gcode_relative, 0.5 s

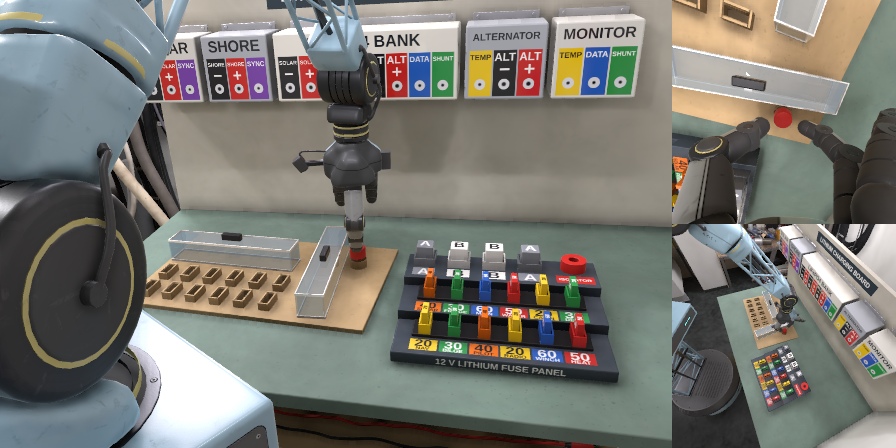R 674 277 80, 2 2 -100, 74 67 3, 38, tips 0 -32 175, 30 122 159, 0 29 178, -30 125 157. Camera -12 -388 527, 63 66 -41, 70 -71 -6

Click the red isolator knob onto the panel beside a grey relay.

G91 G1 X1.5 Y-0.7 Z-22.4 A0.0 B0.0 C0.0 S37.7
